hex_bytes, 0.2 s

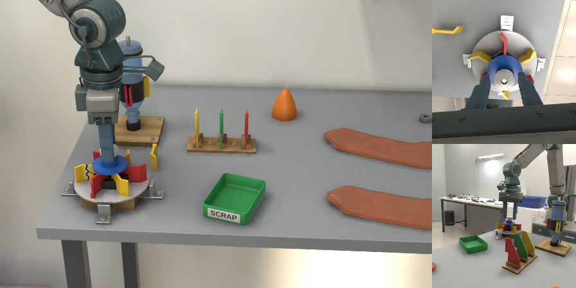R -183 581 1015, 0 100 0, 9 0 -100, 42. Camera 678, 0 49 87, 100 0 0

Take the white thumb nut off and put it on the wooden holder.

800800800803800825FC0
